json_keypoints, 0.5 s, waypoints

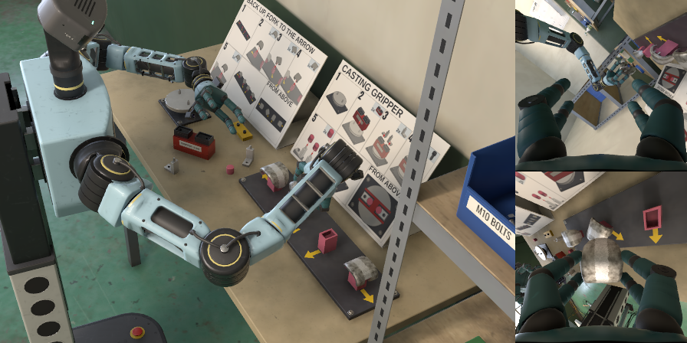R 516 -232 1052, -1 55 -84, -17 -83 -54, 49, tips 19 -32 130, 19 33 131, -19 35 131, -19 -33 131. L 411 51 1091, 0 -100 0, 76 0 -65, 83, tips 19 50 131, 19 -50 131, -19 -50 131, -19 49 131. Base. Camera -48 -1275 2116, 30 70 -65, 93 -37 3
{"right": {"points": [517.7, -298.2, 1152.1, 521.8, -204.0, 1070.3, 510.3, -260.7, 1033.3], "thumb": [18.5, -31.6, 130.3], "index": [18.6, 33.3, 130.7], "middle": [-18.6, 34.8, 130.9], "ring": [-18.6, -32.9, 131.0]}, "left": {"points": [410.5, 170.6, 1091.1, 450.4, 50.7, 1058.0, 371.6, 50.5, 1124.7], "thumb": [18.5, 49.5, 130.8], "index": [18.6, -49.9, 131.3], "middle": [-18.6, -49.8, 131.2], "ring": [-18.6, 49.5, 131.0]}, "base": [0.0, 0.0, 0.000]}

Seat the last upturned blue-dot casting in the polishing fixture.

{"right": {"points": [554.9, -281.9, 1125.3, 552.7, -248.4, 1007.0, 558.6, -301.8, 1004.0], "thumb": [18.4, -8.7, 124.0], "index": [18.6, -3.5, 117.9], "middle": [-18.6, -2.0, 118.3], "ring": [-18.6, 3.4, 118.3]}, "left": {"points": [410.9, 186.0, 1090.9, 450.9, 66.0, 1057.7, 371.4, 66.0, 1124.8], "thumb": [18.5, 50.0, 131.6], "index": [18.6, -50.2, 131.2], "middle": [-18.6, -50.1, 131.2], "ring": [-18.6, 49.7, 131.1]}, "base": [0.0, 0.2, 0.000]}
